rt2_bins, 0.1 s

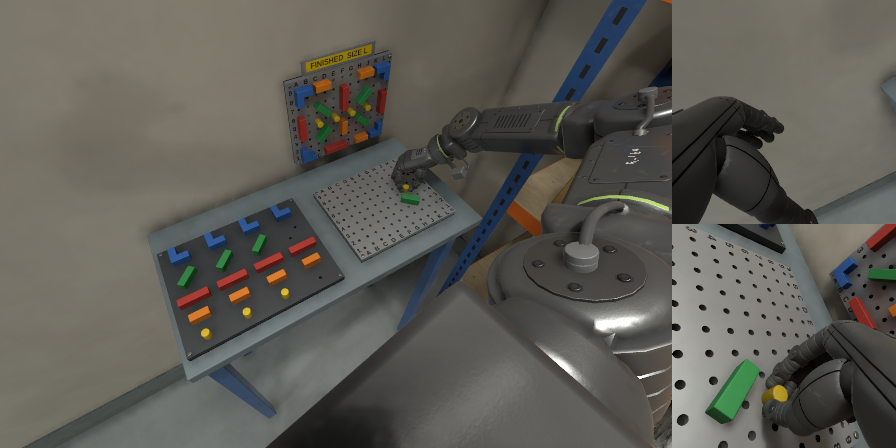R 429 -517 909, 1 0 -100, 80 60 1, 8, tips 12 28 104, 20 48 106, 5 48 105, -9 36 47, -18 35 42. L 460 220 1209, 0 0 -100, -100 0 0, 81, tips 13 10 103, 18 -89 104, 3 -90 105, -11 -90 102, -24 -88 86. Base. Head -38 53. Camera 111 -47 1480, 47 -37 -80, -62 -78 0

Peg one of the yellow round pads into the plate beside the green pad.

0 128 128 129 128 128 128 223 128 127 128 128 128 128 129 129 128 128 128 128 128 128 128 128 128 128 128 128 128 0 128 128 128 128 128 128 128 128 128 128 128 128 128 128 128 128 128 128 128 128
